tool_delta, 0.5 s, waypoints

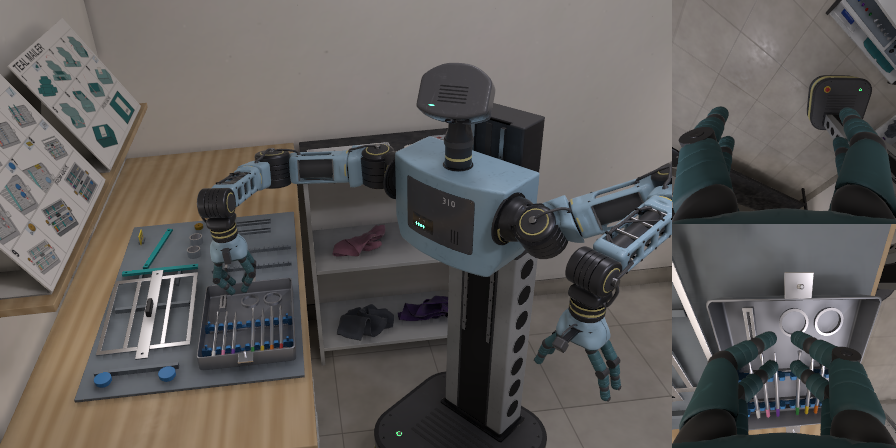R -290 899 1249, 7 100 0, 99 -7 9, 14, tips 19 -15 131, 19 15 131, -19 15 131, -19 -14 131. L 384 869 884, 0 100 0, -67 0 74, 112, tips 19 66 131, 19 -66 131, -19 -66 131, -19 66 131. Base. Camera 980, -3 51 86, 100 6 0

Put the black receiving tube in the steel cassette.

R636469505505501500491t500503500i500496499m500496499r500505499 L500500500 B500500500
